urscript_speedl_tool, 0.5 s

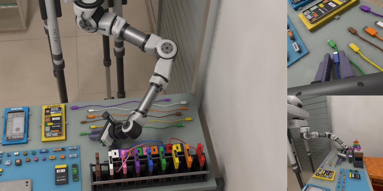R -177 1608 1110, -75 60 28, 35 0 94, 19. Base. Camera 1624, 2 77 64, 100 -3 0

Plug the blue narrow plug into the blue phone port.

speedl(in_tool([0.000, 0.001, 0.001, 0.00, 0.00, 0.00]), a=5)
rq_move(255)
set_base([0.000, 0.000, 0.000])
